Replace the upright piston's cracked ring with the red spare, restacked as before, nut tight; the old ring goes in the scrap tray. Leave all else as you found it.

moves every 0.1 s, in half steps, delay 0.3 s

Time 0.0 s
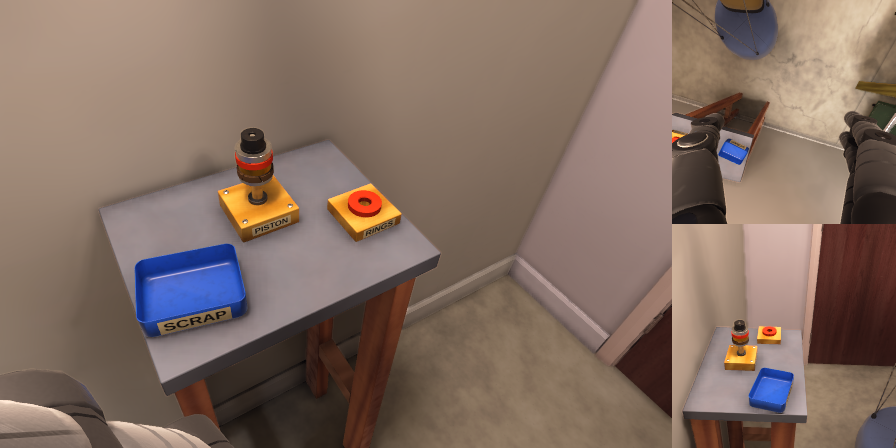C545 R479528240499600500430499428152t500408677i515590678m485590678e563428313

R501498499
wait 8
R503498500t500501500i500499500m500499500
R503502511t500509500i500491500m500491500
R503506528t500512500i500488500m500488500
R504512548501500499500t500511500i500489500m500489500
R506516564t500509499i500490499m500490499
R504520576500500500500t500507500i500489500m500489500
R506522586t500506500i500489500m500489500e523510563
R508524593t500506500i500489500m500489500e524510562
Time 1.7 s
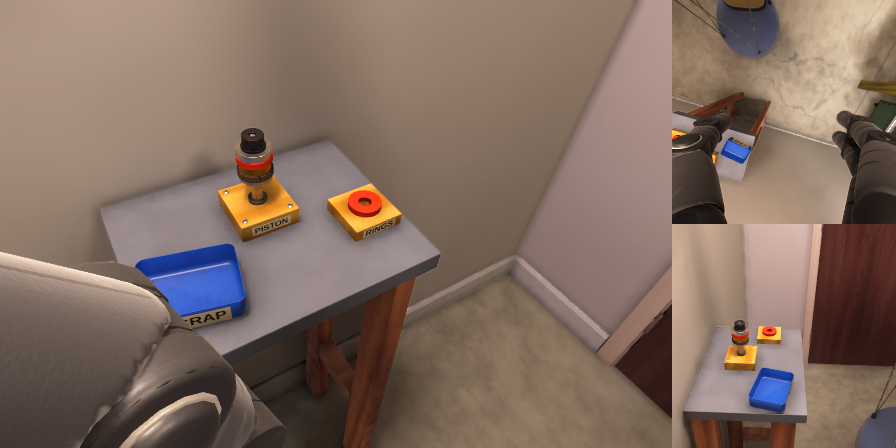C545 R479530247500600500430500428136t500420677i515578679m485578679e564429318

R508524593t500507500i500489500m500489500e524512562
R506526592t500507500i500489500m500489500e522514558
R506526592t500508500i500489500m500489500e522514555
R505524590t500508500i500489500m500489500e524516553
R503524592t500509499i500490498m500490498e524516550
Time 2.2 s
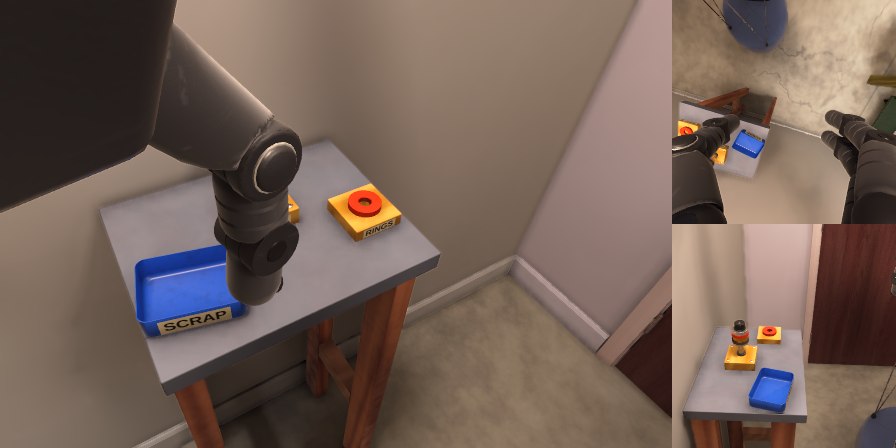C545 R481537271500600500430500428109t500430677i515562678m485562678e570432335

R505524590t500509500i500495500m500495500e522516546
R506524592t500509500i500496499m500496499e524516545
R505526590t500509500e522516543
R505524590t500501500i500496499m500496499e522516541
R503524592t500510499i500490498m500490498e522518541
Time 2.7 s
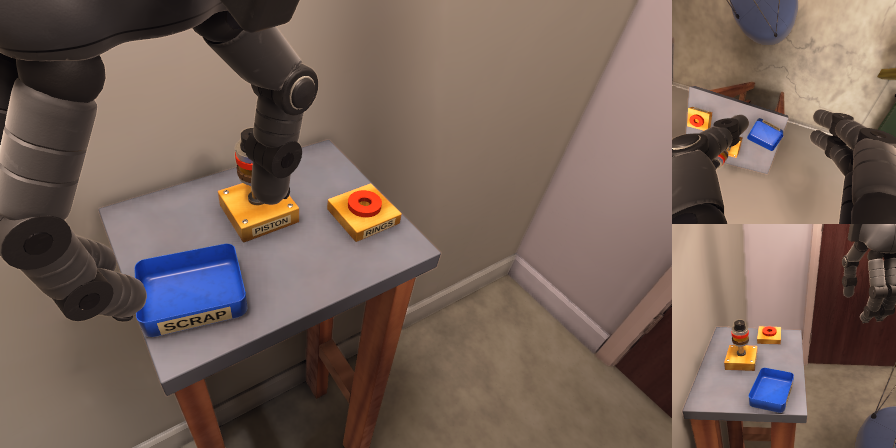C545 R482545298500600500430500428082t500443677i515547677m485547677e577436350

R505524590t500502500i500499500m500499500e521520539
R505524590t500512499i500494499m500494499e519518535
R503524589t500500499i500505501m500505501e518518534
R505522585t500499499e515520531
R506520578e513518527
